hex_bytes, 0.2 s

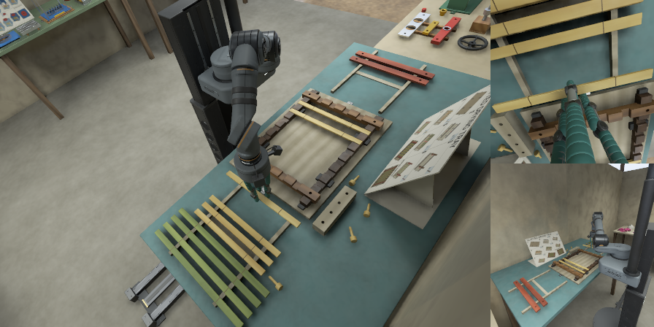R -98 815 497, 1 100 -1, -97 1 25, 30. Base. Camera 869, -15 78 61, 98 18 0

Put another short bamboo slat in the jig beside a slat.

6007117A9800800800D83800800800
